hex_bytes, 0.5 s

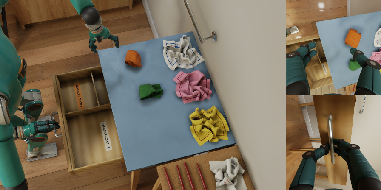R -347 1492 495, 95 17 27, 17 -98 4, 0, tips 0 -9 145, 12 -1 144, -12 0 144. L -110 1286 820, 21 98 1, 98 -21 6, 89, tips 0 54 146, 12 -53 147, -12 -53 147. Base. Camera 2180, 4 91 41, 100 -5 0

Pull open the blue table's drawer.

7FD7CD6E9800800800FFF80080080080080080080080080080080080080080080049A800800800800800800800800800800800800
